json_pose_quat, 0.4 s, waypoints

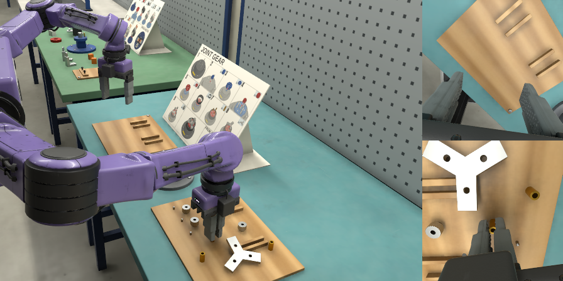R 466 -395 885, 0 0 -100, -98 -18 0, 9. L 402 173 992, 0 0 -100, 66 -76 0, 76. Base. Camera 134 -986 1490, 41 77 -48, 90 -44 6
{"right": {"position": [0.466, -0.395, 0.885], "rotation": [0.001, -0.768, 0.641, 0.000], "gripper": 0.009}, "left": {"position": [0.402, 0.173, 0.992], "rotation": [0.001, -0.937, -0.350, 0.001], "gripper": 0.076}, "base": [0.000, 0.000, 0.000]}

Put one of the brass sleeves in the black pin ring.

{"right": {"position": [0.466, -0.395, 0.905], "rotation": [0.002, -0.767, 0.641, -0.001], "gripper": 0.007}, "left": {"rotation": [0.000, -0.937, -0.350, -0.003]}}
